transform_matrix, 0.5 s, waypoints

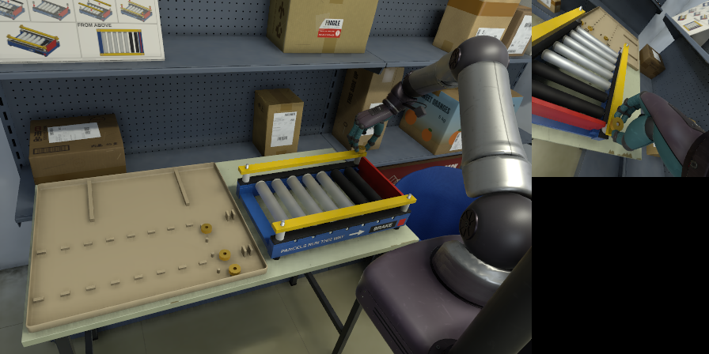R 612 -198 128, 0 0 -100, 22 97 0, 20, tips 14 31 124, 24 67 125, 6 65 125, -10 40 64, -21 39 58. Base. Camera -156 539 710, 71 -38 -59, -39 -91 13
matrix: -0.975 0.223 0.002 0.612 0.223 0.975 -0.003 -0.198 -0.003 -0.002 -1.000 0.128; gripper: 0.020; thumb: 0.014 0.031 0.124; index: 0.024 0.067 0.125; middle: 0.006 0.065 0.125; ring: -0.010 0.040 0.064; little: -0.021 0.039 0.058
base: 0.000 0.000 0.000

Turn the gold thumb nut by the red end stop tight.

matrix: -0.185 0.983 -0.002 0.609 0.983 0.185 0.001 -0.196 0.001 -0.002 -1.000 0.129; gripper: 0.005; thumb: 0.017 0.044 0.120; index: 0.023 0.059 0.123; middle: 0.006 0.059 0.123; ring: -0.010 0.040 0.058; little: -0.021 0.040 0.054
